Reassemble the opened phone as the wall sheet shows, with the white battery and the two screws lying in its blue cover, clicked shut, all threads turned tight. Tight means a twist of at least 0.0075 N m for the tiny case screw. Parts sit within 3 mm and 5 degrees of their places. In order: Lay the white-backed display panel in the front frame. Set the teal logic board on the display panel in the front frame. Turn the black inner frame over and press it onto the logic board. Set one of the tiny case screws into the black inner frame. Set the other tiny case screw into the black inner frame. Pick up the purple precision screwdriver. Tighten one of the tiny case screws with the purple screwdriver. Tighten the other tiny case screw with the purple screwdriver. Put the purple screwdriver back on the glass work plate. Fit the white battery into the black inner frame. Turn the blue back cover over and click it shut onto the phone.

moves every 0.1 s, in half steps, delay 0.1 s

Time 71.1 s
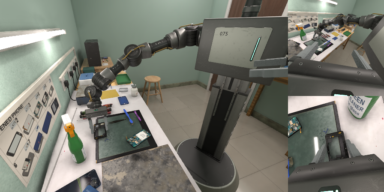C529 R441629386520580443405500467063e484542452 L584534353428526564566497575110e683552294

R534406556490500496500
R543400569488500495500
R546402569487498494500
R546400569487498494500e513450628
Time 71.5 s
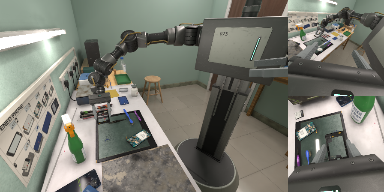C529 R447611396520576438405499468063e479524475 L584533353428526564566497575110e683552294

R546402566487498494500e520464623
R542406565488498495500
R540414561488498495500
R533428550491498495500
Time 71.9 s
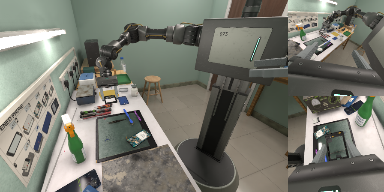C529 R456591410523570432405499467063e483515501 L584533353428526564566497575110e683552294

R525444538493498496500
R516460524495498496500
R510476516497500497500
R506488508
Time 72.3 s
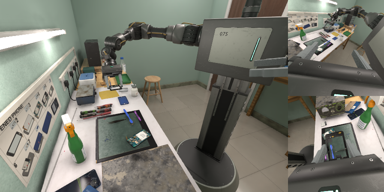C529 R462578418525565428406499467063e488513514 L584533353428526564566497575110e683552294

hold
hold
hold
B500500497
B500500488
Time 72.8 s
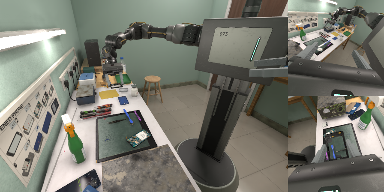C529 R462577419525565428406500467063e489513516 L584533353428526564566497575110e683552294

B500500474
R499500504 B500500460
R498500506 B500500449
R498500506 L497500503 B500500439
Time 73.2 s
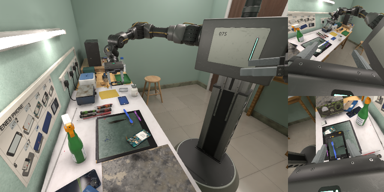C529 R462577428522565427404500472063e494513525 L580533355431526568570497572110e673552291

B500500432
L499500502 B500500426
R502500501 B500500422
B500500423
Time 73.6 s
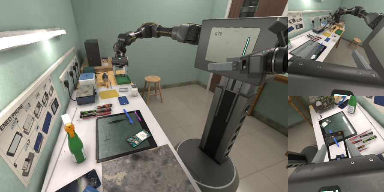C529 R463577465506565424400500493063e514513550 L563534368447526581583497555110e643552285

B500500425
B500500431
B500500437
B500500447
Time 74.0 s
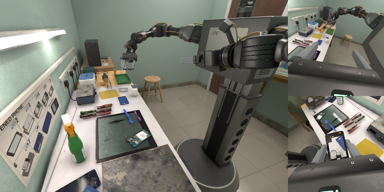C529 R473577502489565424401500515063e541513574 L548533386466526590593497536110e608552287

R500498497 B500500458
L501500498 B500500471
R498498496 L501500496 B500500484
R498500493 L502500494
